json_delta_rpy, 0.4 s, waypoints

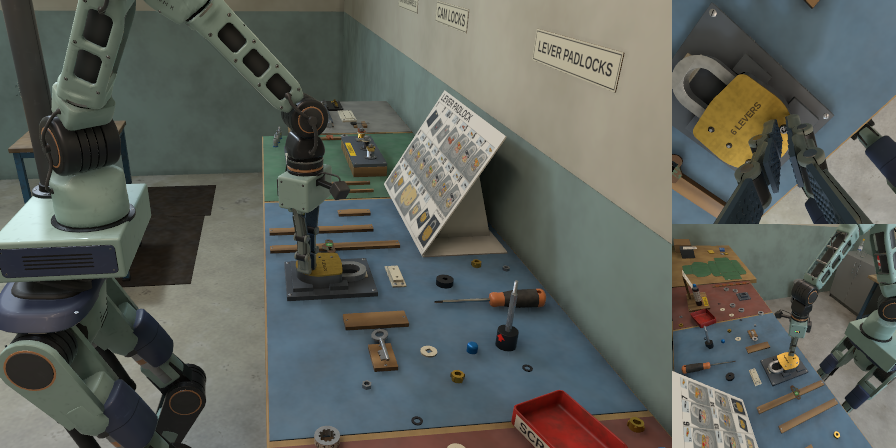R 427 -89 61, 1 0 -100, -54 -84 0, 8. Base. Camera 362 -1042 590, 11 90 -43, 99 -12 1

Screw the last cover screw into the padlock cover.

{"arm": {"position": {"x": -0.1, "y": -0.1, "z": 0.2}, "rotation": {"roll": 0.1, "pitch": 0.1, "yaw": -48.0}}, "base": {"forward": 0.0, "left": -0.2, "turn_left": 0.0}}
